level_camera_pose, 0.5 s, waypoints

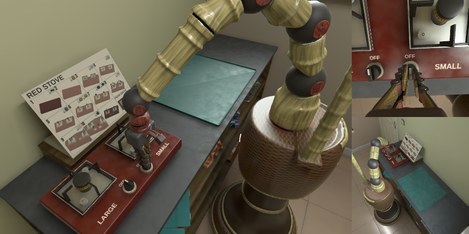R -122 700 534, 0 100 0, 53 0 85, 11. Base. Camera 816, -1 67 74, 100 2 0
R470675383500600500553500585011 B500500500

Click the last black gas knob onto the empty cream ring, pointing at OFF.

R470679384500600500553500585000
